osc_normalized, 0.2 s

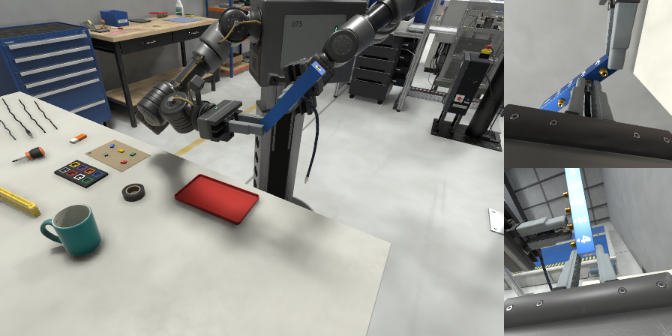R 585 -294 299, 64 76 9, 77 -64 -3, 24. L 582 -247 341, 76 -64 -4, 16 24 -96, 12. Camera 1089 -442 560, -79 21 -57, 23 97 3

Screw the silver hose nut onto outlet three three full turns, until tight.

[0.000, 0.000, 0.000, 0.000, 0.000, 0.000, 1.00, -0.006, 0.006, 0.002, 0.396, -0.334, -0.023, 1.00]
